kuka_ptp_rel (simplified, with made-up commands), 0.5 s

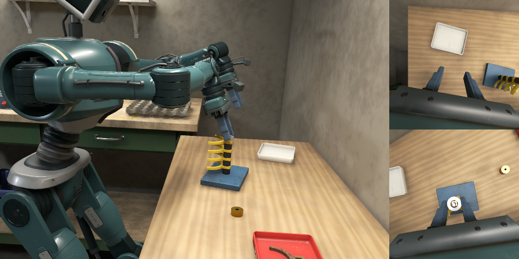R joints 92 0 -88 87 -110 93 93, 474 79 147, 38 -4 -92, -13 -99 -1, 31. L joints 74 71 -59 112 -102 85 31, 487 340 194, 43 -6 -90, -12 -99 0, 48. Torso joints 391. Base. Camera 539 -948 441, -16 95 -27, 98 17 4

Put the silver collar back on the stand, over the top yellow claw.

R: PTP_REL {A1 -0.04, A2 -0.01, A3 -0.03, A4 0.01, A5 -0.08, A6 -0.05, A7 0.03}
R: GRIP(53.7)
